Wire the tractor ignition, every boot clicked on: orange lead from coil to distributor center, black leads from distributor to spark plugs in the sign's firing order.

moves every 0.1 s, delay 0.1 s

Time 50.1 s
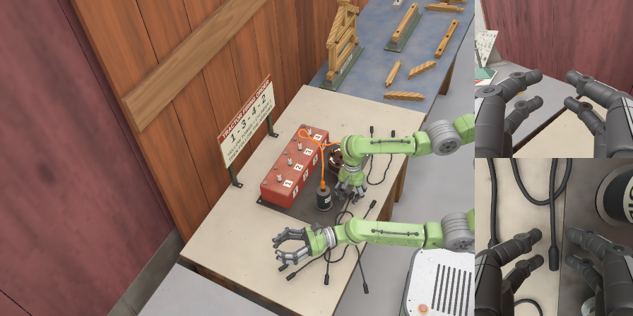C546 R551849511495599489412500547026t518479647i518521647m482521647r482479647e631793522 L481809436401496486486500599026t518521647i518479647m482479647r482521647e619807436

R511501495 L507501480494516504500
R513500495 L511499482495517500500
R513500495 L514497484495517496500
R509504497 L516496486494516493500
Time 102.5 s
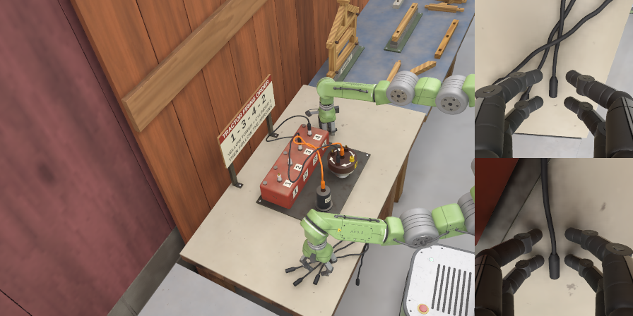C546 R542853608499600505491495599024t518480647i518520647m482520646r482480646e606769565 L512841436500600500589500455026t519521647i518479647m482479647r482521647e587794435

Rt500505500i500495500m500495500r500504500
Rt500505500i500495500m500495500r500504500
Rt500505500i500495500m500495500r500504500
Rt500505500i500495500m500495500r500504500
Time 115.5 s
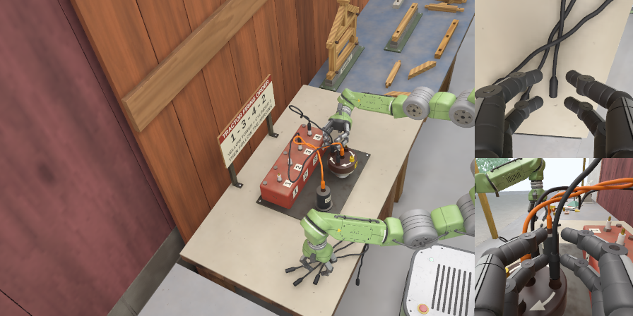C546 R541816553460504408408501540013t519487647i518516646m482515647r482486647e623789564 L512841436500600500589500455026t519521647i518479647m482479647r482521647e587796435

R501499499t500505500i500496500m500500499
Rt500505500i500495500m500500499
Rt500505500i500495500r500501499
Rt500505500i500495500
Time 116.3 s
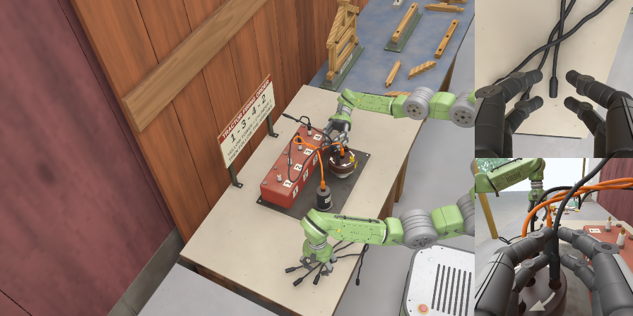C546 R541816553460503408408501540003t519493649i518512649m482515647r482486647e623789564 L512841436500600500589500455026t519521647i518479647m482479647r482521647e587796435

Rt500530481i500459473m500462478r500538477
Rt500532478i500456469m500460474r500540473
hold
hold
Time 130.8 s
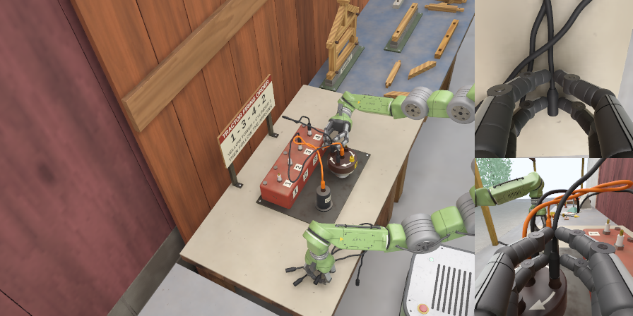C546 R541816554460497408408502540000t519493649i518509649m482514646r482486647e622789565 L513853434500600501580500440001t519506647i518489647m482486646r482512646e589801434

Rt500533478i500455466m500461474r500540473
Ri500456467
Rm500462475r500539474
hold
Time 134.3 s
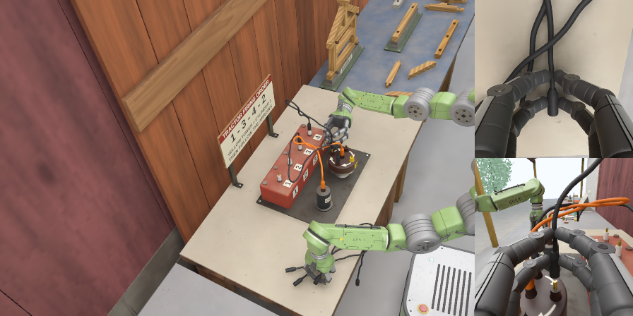C546 R541810554460497409409502540000t519494648i518509649m482512646r482489646e623790564 L513853434500600501580500440001t519506647i518489647m482486646r482512646e589801434

hold
R501502499503500501500
R501504498506500502500
R501505498
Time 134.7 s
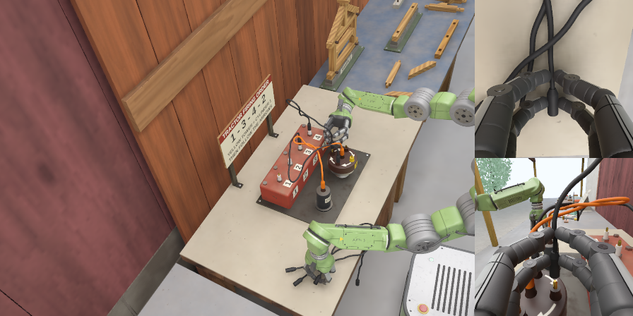C546 R541811554460498409409501540000t519494648i518509649m482512646r482489646e624790564 L513853434500600501580500440001t519506647i518489647m482486646r482512646e589801434

R501507499
R501508499
R501507499
R501508499
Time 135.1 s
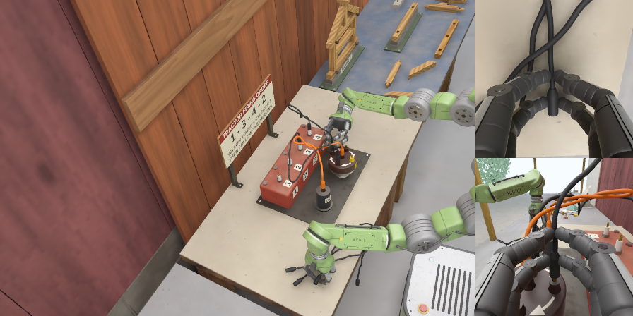C546 R541814553460501409409498540000t519494648i518509649m482512646r482489646e623790564 L513853434500600501580500440001t519506647i518489647m482486646r482512646e589801434

R501509499
R501511499
R501512499
R501515498
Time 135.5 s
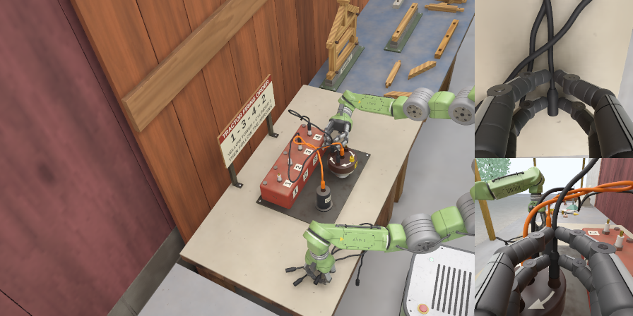C546 R541816554459500409409498541000t519494648i518509649m482511646r482489646e622790565 L513853434500600501580501440001t519506647i518489647m482486646r482512646e589801434

R501518498501499499500
R501518498
R501515497 L499503501
R501510497
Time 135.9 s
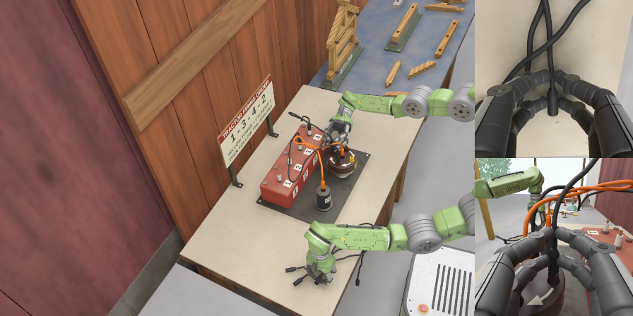C546 R541817554460500409409496540000t519494648i518509649m482510645r482488646e621789566 L514853434500600501580501440001t519506647i518489647m482486646r482512646e589801434

R501504497
R500504497
R500504497
hold
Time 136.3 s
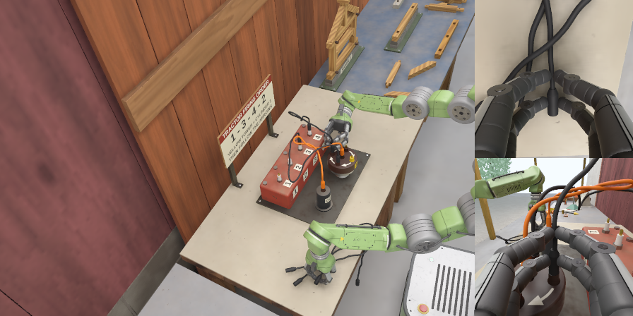C546 R541817554460501408408497540000t519494648i518509649m482510645r482488646e622789565 L513853434500600500580500440001t519506647i518489647m482486646r482512646e589801434

hold
R501501497
R501499498
R500498498t500530480i500457469m500465478r500536476
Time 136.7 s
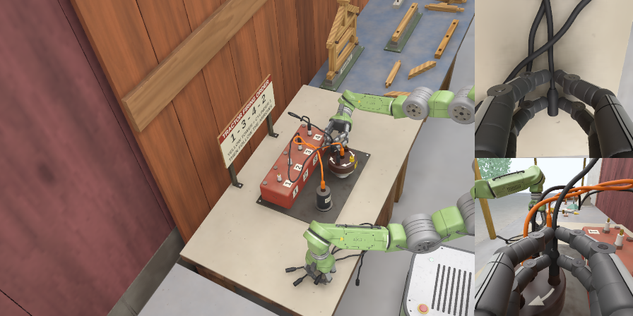C546 R541817554460501408408498540000t519494648i518509649m482511645r482489646e622790565 L513853434500600500580500440001t519506647i518489647m482486646r482512646e589801434

Rt500527484i500462475m500471483r500531482
Rt500523488i500468481m500477489r500525487
Rt500518491i500474486m500483493r500518492
Rt500514493i500480490m500489496r500512495
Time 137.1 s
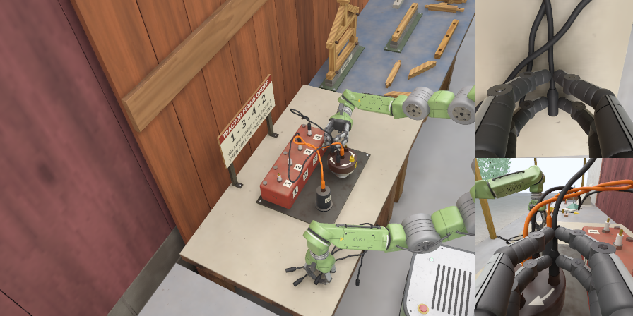C546 R541817554460501408408498540000t519494648i518510649m482510645r482490645e622790565 L513853434500600500580500440001t519506647i518489647m482486646r482512646e589801434

Rt500510495i500485493m500494498r500507498
hold
hold
hold
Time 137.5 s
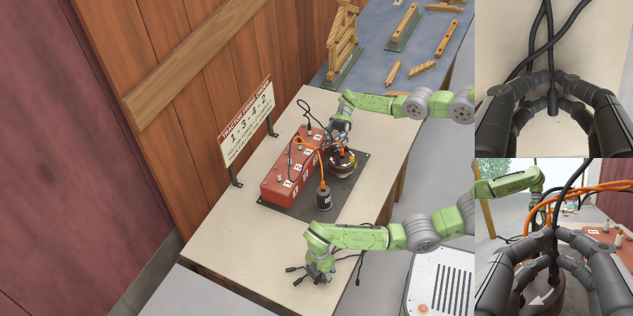C546 R541816554460501408408498540000t519493648i518510649m482510645r482489646e622790565 L513853434500600500580500440001t519506647i518489647m482486646r482512646e589801434

hold
hold
hold
hold
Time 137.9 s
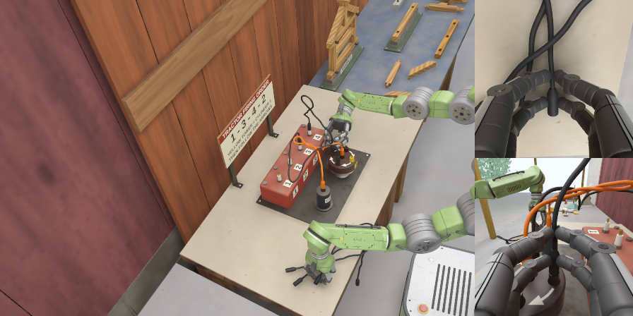C546 R541816554460501408408498540000t519493648i518510649m482510645r482489646e622790565 L513853434500600500580500440001t519506647i518489647m482486646r482512646e589801434

R500502497
R501504498
Rt500505497i500491495m500497499r500504498
Rt500495498i500502497m500504500r500497500
R501502498t499488499i500509498m500509501r500492501
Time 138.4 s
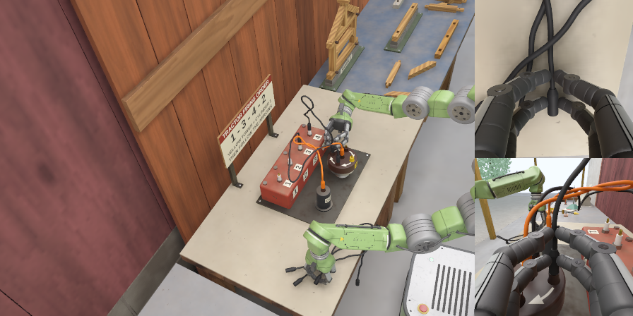C546 R542817555460501408408498540001t519493648i518510649m482510645r482489646e622789565 L513853434500600501580500440001t519506647i518489647m482486646r482512646e589801434

R500499498t499486500i500511499m500509501r500491501
R500497499t500491500i500510500m500507501
Ri500504500m500503501r500497500
hold
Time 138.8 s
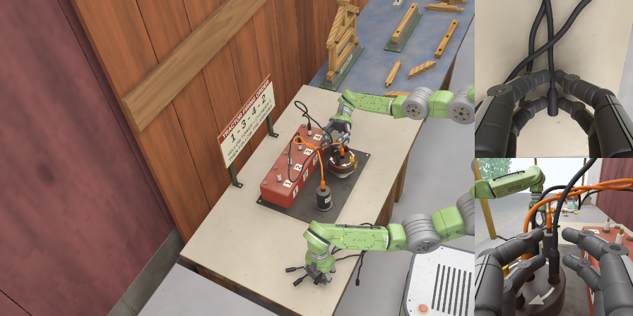C546 R541817554460501408408498540022t518481647i518518646m482519646r482481647e622790565 L513853434500600501580500440001t519506647i518489647m482486646r482512646e589801434

hold
Rm500499500
hold
hold
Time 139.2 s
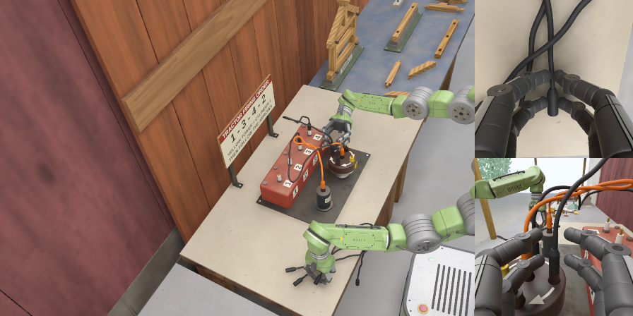C546 R542817554460501408408498540023t519480647i518520646m482520647r482480647e622790565 L513853434500600501580500440001t519506647i518489647m482486646r482512646e589801434

hold
hold
hold
hold
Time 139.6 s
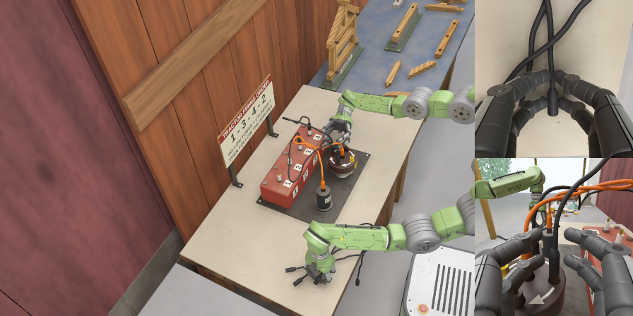C546 R542817554460501408408498540023t519480647i518520646m482520647r482480647e622790565 L513853434500600501580500440001t519506647i518489647m482486646r482512646e589801434

hold
hold
hold
hold
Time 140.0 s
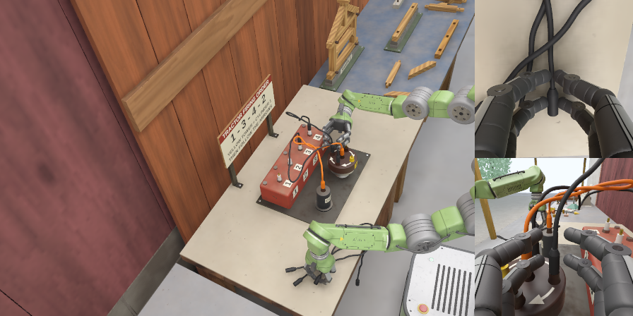C546 R542817554460501408408498540023t519480647i518520646m482520647r482480647e622790565 L513853434500600501580500440001t519506647i518489647m482486646r482512646e589801434

hold
R504496506 L494492500503498498500t500483491i500525488m500521491r500479490
R507492515 L487481500507496496500t500475485i500536478m500532482r500468481
R510491524 L480468500511495495500t500470480i500542471m500538475r500462475
R515490531500501500500 L478461500513494493500m500538475r500462475
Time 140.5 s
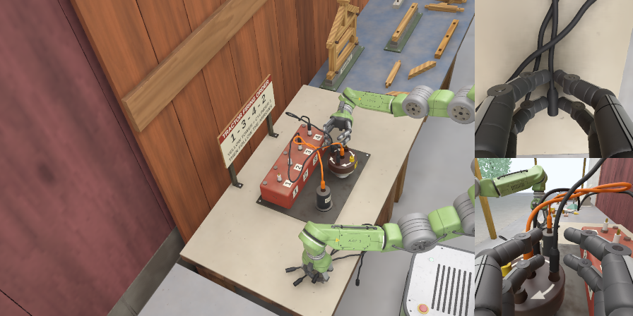C546 R543815558460501408408498540023t519480647i518520646m482519647r482480647e623788567 L510849435503600506582500442001t519506647i518489647m482487646r482511646e585797433

R524487533500504500500 L477456501514493492500i500542471
R534485532500507499500 L478455502515493492500
R541485526501511498500 L480454502515493493500
R544483520501514498500 L482454501514493493500
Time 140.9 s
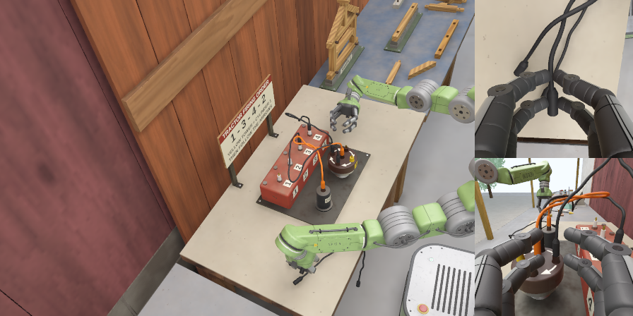C546 R553811572454502411411499546023t519480647i518520646m482519647r482480647e630787571 L500832436514595527587501451001t519506647i518489647m482487646r482511646e568777427

R544481516500516499500 L484454501515493493500e469456484
R542479515500517499500e542515474 L484452502516493494500e473460483
R538479513500516500500 L486451502515492495500e478465484
R534480510499515500500 L489450503515492495500e484470485
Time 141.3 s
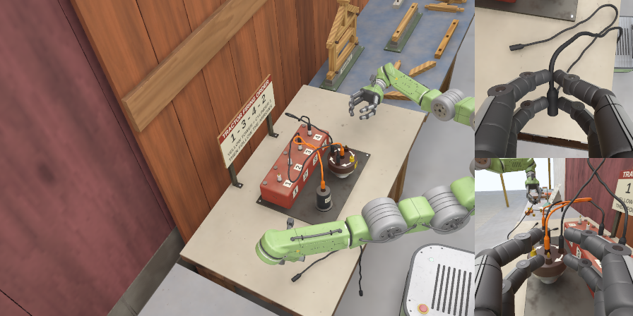C546 R571802580434505425425500566023t519480647i518520646m482519647r482480647e651794560 L492811438521585549592500460001t519506647i518489647m482487646r482511646e555757421

R528482508500513500500 L490448505515492496500e489471486
R522486505500510500500e510502490 L492449507515491497500e494474489
R513492502500505501500e508504491 L494449509515491498500e499483492
Re502504497 L495450511515491499500e502489494
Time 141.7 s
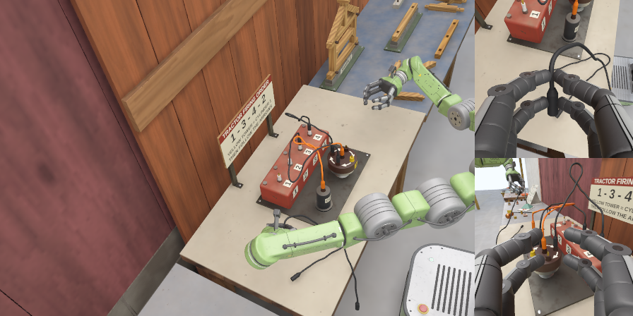C546 R583795583420506440440500580023t519480647i518520646m482519647r482480647e661796550 L487789441519570569596500473000t519506647i518489647m482487646r482511646e550743415

L496450513515492499500e505495496
Re499501502 L497451515514492499500e505503499
Re499499501 L499451516514491500500e507508500
Re499498501 L500451517514491500500e508509502
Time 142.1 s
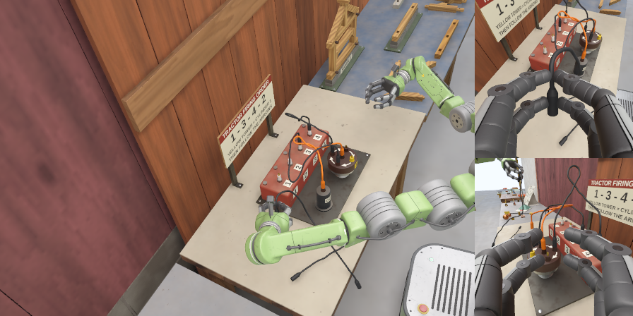C546 R584794583419506441441500581023t519480647i518520646m482519647r482480647e662798549 L484767446511553584599502486000t519506647i518489647m482487646r482511646e552741413

R502499500e499498501 L502452518514492500500e507510503
L502452519514492500500
L503453519513492500500
L504454519513492500500
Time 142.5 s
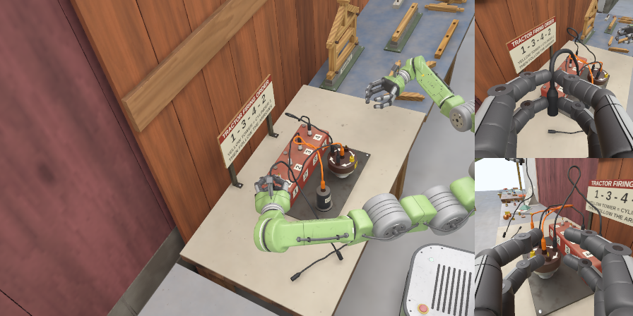C546 R584794583420506441441500581023t519480647i518520646m482519647r482480647e662797549 L483745454499535594600503499000t518506647i518489647m482487646r482511646e556745414

L504458518512493500500
L504463516511494500500
L505469513509495500500
L504477510507496500500
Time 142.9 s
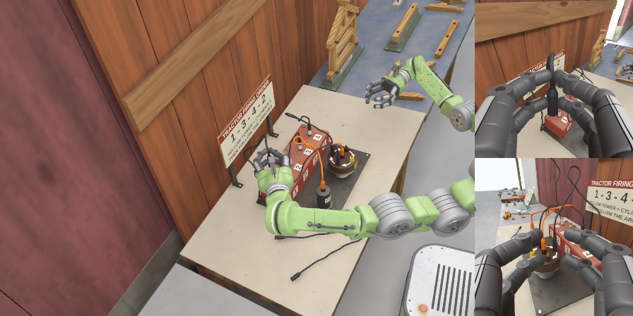C546 R584794584420505441441500581023t519480647i518520646m482519647r482480647e662797549 L484726462489519598599501511000t518506647i518489647m482487646r482511646e559748417

L503487506504498500500
hold
L502499500501500500500
hold
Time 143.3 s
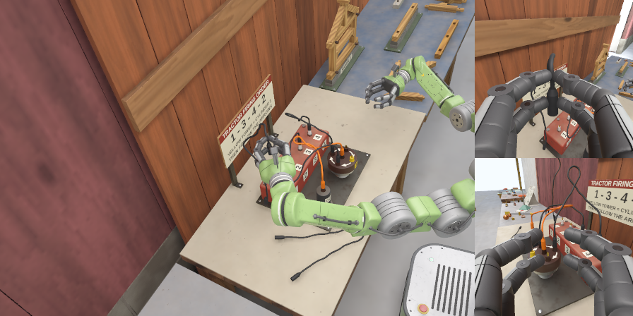C546 R584794584420505441441500581023t519480647i518520646m482519647r482480647e662797549 L485719465486513598599500515000t518506647i518489647m482487646r482511646e560749418

hold
hold
R502499501
L502499500
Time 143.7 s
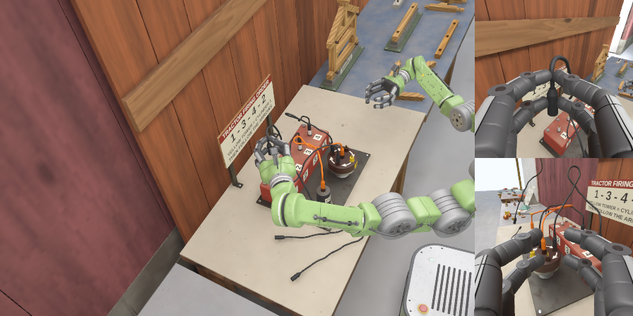C546 R584794583420506441441500581023t519480647i518520646m482519647r482480647e662797549 L485719465486512598599500515000t518506647i518489647m482487646r482511646e560750418

R502500501
hold
hold
hold
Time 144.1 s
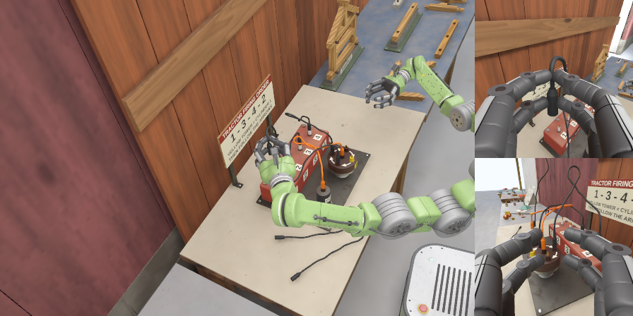C546 R584794584420506441441500581023t519480647i518520646m482519647r482480647e662797549 L485719465486512598599500515000t518506647i518489647m482487646r482511646e560750418

hold
hold
hold
hold
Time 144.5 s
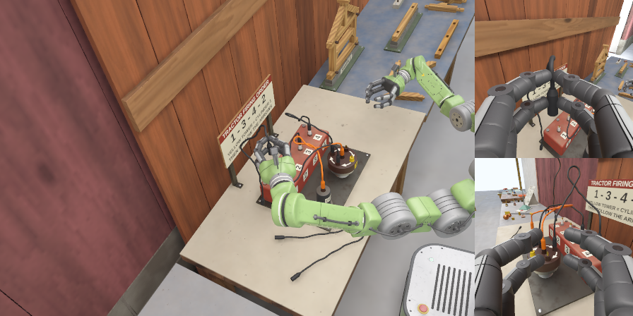C546 R584794584420506441441500581023t519480647i518520646m482519647r482480647e662797549 L485719465486512598599500515000t518506647i518489647m482487646r482511646e560750418

hold
hold
hold
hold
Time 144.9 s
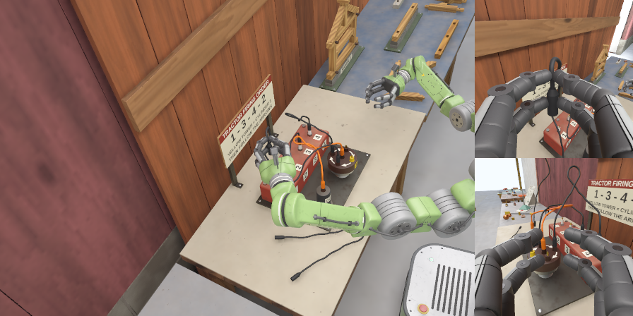C546 R584794584420506441441500581023t519480647i518520646m482519647r482480647e662797549 L485719465486512598599500515000t518506647i518489647m482487646r482511646e560750418

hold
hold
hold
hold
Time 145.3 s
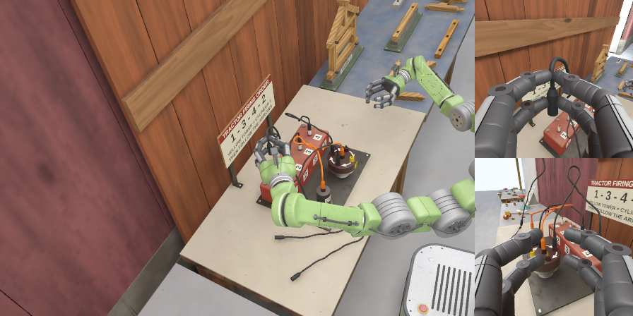C546 R584794584420506441441500581023t519480647i518520646m482519647r482480647e662797549 L485719465486512598599500515000t518506647i518489647m482487646r482511646e560750418

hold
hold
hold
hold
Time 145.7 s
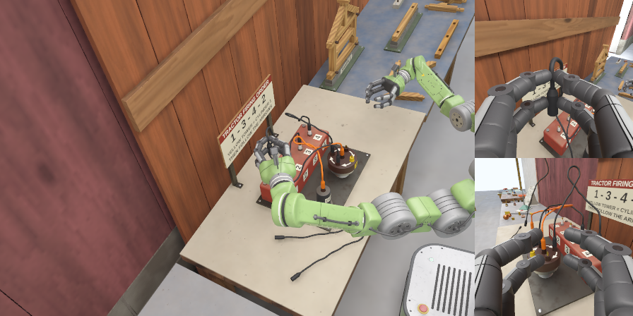C546 R584794584420506441441500581023t519480647i518520646m482519647r482480647e662797549 L485719465486512598599500515000t518506647i518489647m482487646r482511646e560750418

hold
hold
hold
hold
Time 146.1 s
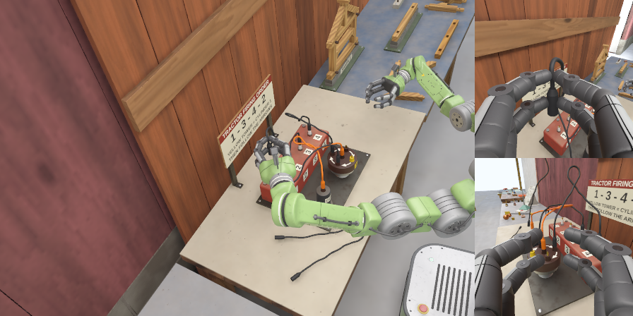C546 R584794584420506441441500581023t519480647i518520646m482519647r482480647e662797549 L485719465486512598599500515000t518506647i518489647m482487646r482511646e560750418

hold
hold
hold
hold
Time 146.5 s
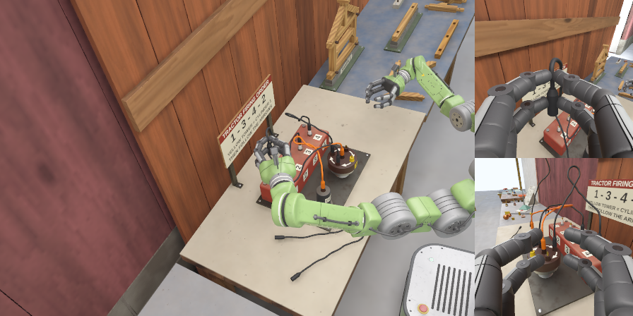C546 R584794584420506441441500581023t519480647i518520646m482519647r482480647e662797549 L485719465486512598599500515000t518506647i518489647m482487646r482511646e560750418

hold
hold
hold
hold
